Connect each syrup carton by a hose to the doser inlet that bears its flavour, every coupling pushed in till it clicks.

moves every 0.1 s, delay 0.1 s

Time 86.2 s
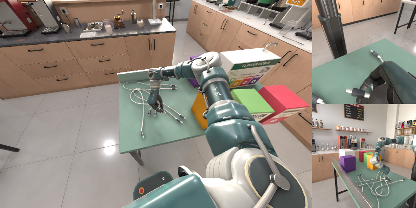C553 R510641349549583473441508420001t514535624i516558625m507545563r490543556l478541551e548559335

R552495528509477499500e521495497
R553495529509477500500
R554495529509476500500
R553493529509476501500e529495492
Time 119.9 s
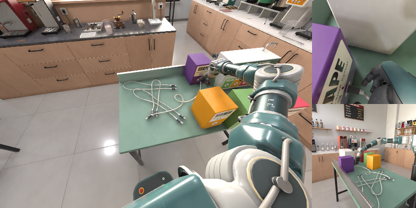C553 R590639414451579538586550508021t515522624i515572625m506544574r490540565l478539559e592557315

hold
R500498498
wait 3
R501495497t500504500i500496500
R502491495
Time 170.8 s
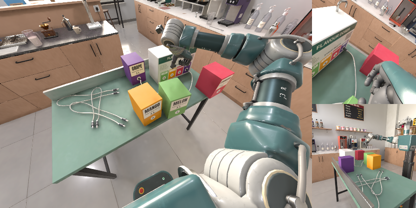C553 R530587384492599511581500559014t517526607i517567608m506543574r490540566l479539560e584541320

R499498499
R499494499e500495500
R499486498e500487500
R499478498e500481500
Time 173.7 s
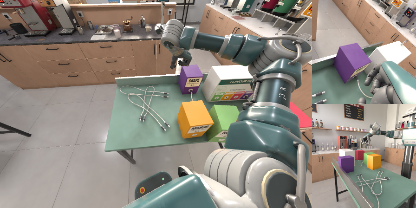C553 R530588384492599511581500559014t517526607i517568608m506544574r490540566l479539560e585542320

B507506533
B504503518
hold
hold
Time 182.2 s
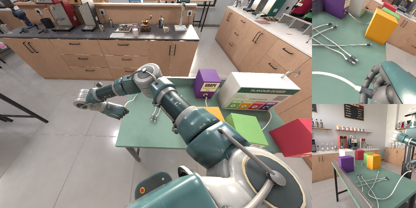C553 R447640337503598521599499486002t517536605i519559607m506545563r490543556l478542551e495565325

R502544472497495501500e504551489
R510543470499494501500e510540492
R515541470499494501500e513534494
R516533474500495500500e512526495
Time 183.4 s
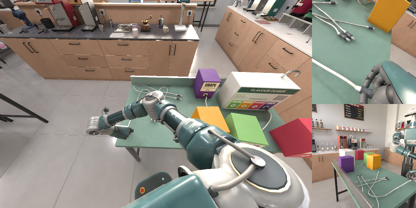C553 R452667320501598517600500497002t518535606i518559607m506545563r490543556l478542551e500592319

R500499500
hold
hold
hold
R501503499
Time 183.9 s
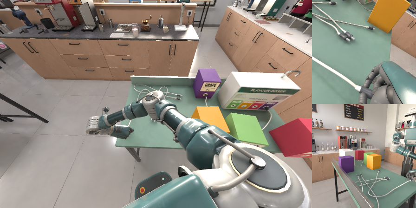C553 R452667320501598517600500497002t518535606i518559607m506545563r490543556l478542551e500592319

R501507500
R502512500
R502514500
R501513500500500501500
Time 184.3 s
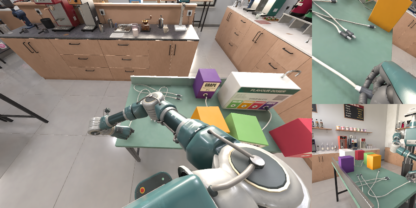C553 R453671320501598517600499497002t518535606i518559607m506545563r490543556l478542551e500593318

R501509500t501508497i501492496
Rt500503499i500497499
Rt500499500i500501500
R500500499t500499500
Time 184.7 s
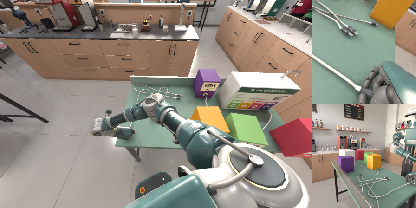C553 R453674321500599517600500497003t518535606i518560608m506545563r490543556l478542551e500595317

Rt500498500i500502499
Rt500498499i500502499
Rt500494500i499506500m500499502r500499501l500499501
Rt499493500i499507500m500499505r500499502l500499504
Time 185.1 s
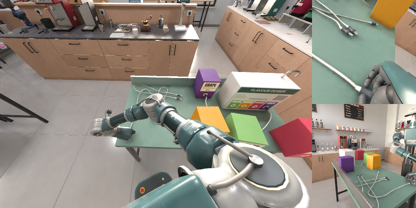C553 R453674321500598517600500497006t518532606i518562607m506545563r490543556l478542551e500595317

Rm500499506r500498506l500499503
Ri500502500m500500506r500499504l501498506
Rt500499500m500500506r500499507l501500503
Rm500500505r500499505l500501503
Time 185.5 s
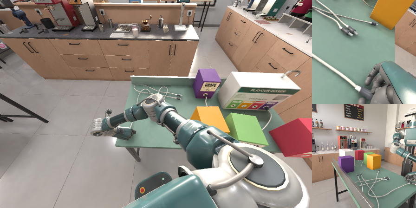C553 R453674321500599517600500497015t517526606i517568607m506544569r490541561l478539556e500595317

Rl500500502
Rm500500502
Rr500500501
R500499499l501499501
R500495499t500501500
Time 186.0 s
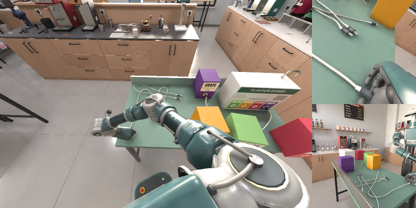C553 R453674321500599517600500497015t517526606i517568607m506544574r490540566l478539559e500595317

R500489500l501500501
R502482501e502487508
R507477504e504478514
R520478510501502499500e512471520
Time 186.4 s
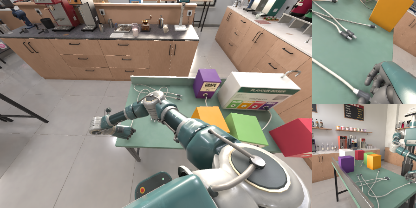C553 R454669321500598517600500497015t517526606i517568607m506544574r490540566l479539560e501593319

R533483516500503499500e525475522
R546489522500505500500
R553493526500506500500e546481521
R557494528500506500500e546477519
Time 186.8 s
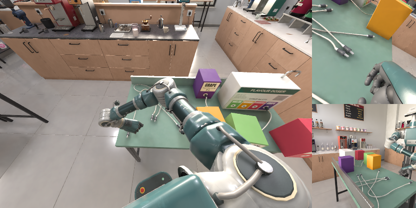C553 R469663329501598518600500492015t517526606i517568607m506544574r490540566l479539560e511583328

R555494528500505499500e546480514
R550497524499505499500e543487509
R542500520500505499500
R528503513500503500500
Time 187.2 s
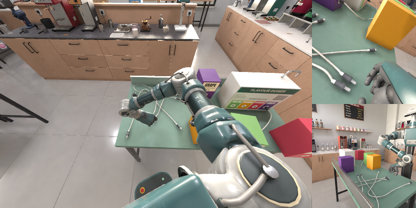C553 R490661340503598517599500485015t517526606i517568607m506544574r490540566l479539560e530574334

R515504507
R505503502
hold
hold
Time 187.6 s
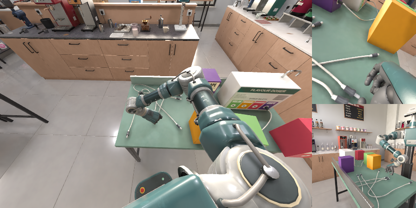C553 R496662343503599517599500483015t517526606i517568607m506544574r490540566l479539560e537573335

hold
R504506506500503500500
R507513512500506500500t500502499i500498499r500500499l500500499
R509519514500506500500t500501500i500499500r501500500l500500499
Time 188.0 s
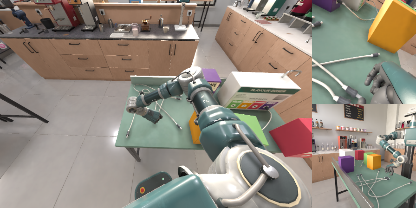C553 R497664345503598517598500480015t517526606i517568607m506544574r490540566l479539560e537574335

R508521511501504500500t500503499i500497499m500500499r500500499
R504518506501503500500t500499501i500500501m500499500r500500501l500500501
R501512500r499500500l500500501
R499506498m500500501
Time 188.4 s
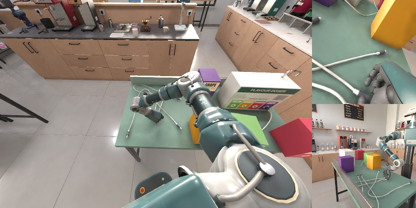C553 R500672350505598517597500474012t518528606i517566607m506543574r490540566l479539559e537578333

hold
hold
R504502497499499499500
R508502496t498497502
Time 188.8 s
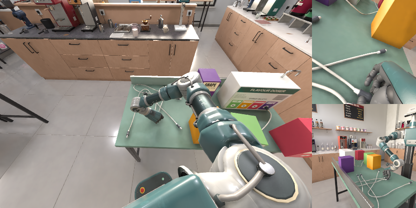C553 R500672350504598518597501474012t519528605i517567608m506544574r490540566l478539560e537579334

R510503495
R510506495499499499500
R507508495t497499501
R503509496
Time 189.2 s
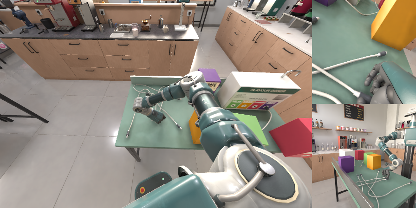C553 R504672349503598517597501475014t519526607i517567608m506544574r490540566l478539560e540578334

hold
Rt496500501
R500509497499499497500
Rt496500501
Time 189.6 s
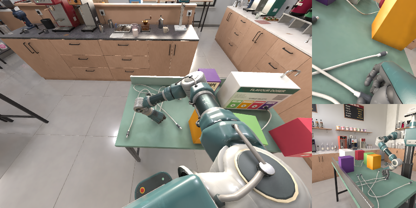C553 R504672350502598517597502475014t518526606i517567608m506544574r490540566l478539560e541578334

Rt496500501
Rt497502501i500498500
R500508496t499503500i500497499m500500499l501500499
R500507496t500505499i501495498m500500497r501500497l501500497
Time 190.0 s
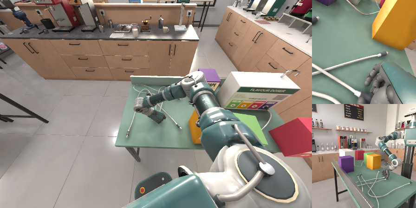C553 R504672350502598518597502475013t518527606i517566608m506544574r490540566l478539560e541578334

Rt499508497i501493497
Rt499508497i501493497m500500497r500500497
Rt499507498m500500497r500500497l501500497
Rt499506499i500496499m500500497r500500497
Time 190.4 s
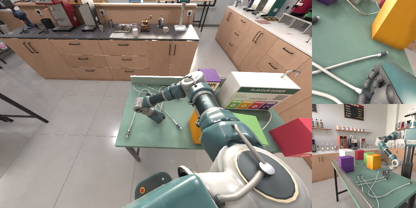C553 R504672350503598517597502476003t519533604i519559605m506544571r490540563l479539557e541578334

R502506496t499503501i500498501m500500497r500500497
Rt499501501i500500501m500500497r500501497l500501498
Ri500500501r500501499l500501499
Rt498501500i500499500r499502500
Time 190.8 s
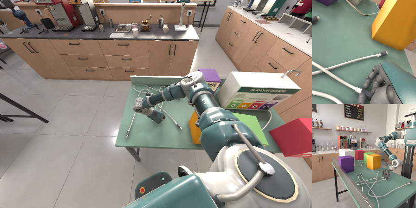C553 R504673349504598517597501476003t520534605i518560606m507544567r490540560l479540554e540579334

Rt498503499i500496499
Rr499501500
R501504497
R500498498m500500501
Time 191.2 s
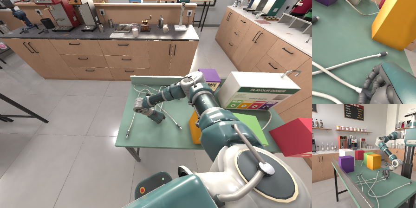C553 R504673349504598517597501476002t520534605i518560607m507544566r490542560l479540554e540579334

R500490499
R504482501500497499500t499504499i501496498
R509476503500494499500i500497500
R519475507500489499500t500503500i500498500m500501499r500500499
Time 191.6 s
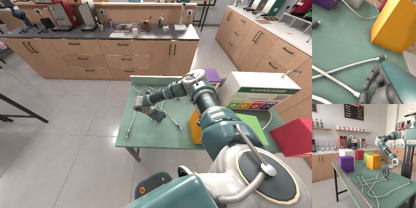C553 R505668349504599517598500478000t518537604i519556605m507544567r490542560l479540554e542576334

R526477511500485500500t500498502i500501502m500500507r500499506l500499506
R520487508500489500500t500501502i500498502
Rt499502502i500497502
R499500499
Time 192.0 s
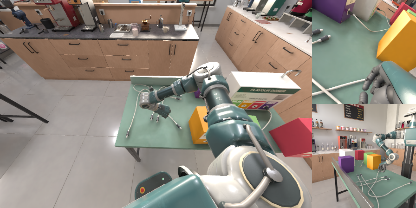C553 R513661353502599517600499494000t518538606i519555608m507543573r490540565l479539559e551569334

Rt500499500i500501500
R496501495500501500500t500492500i499509499
R491502491500503500500t500487500i498514499
R482505484500506500500t500488501
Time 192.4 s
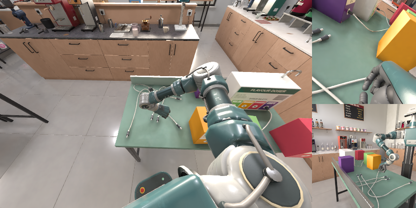C553 R512661352502599517600499493000t517535606i518558607m507544574r490541566l479539560e551569334

R473507479501509500500t500493501
R473507479501508500500t500498500
R480506483500506500500
R489503490500504500500
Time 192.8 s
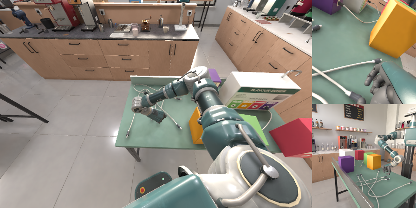C553 R503664345504598517598499483014t517526607i517568607m507544574r490541566l479539560e543573334

hold
hold
R504507506500498501500t500501500
R507515512500496501500i500499501
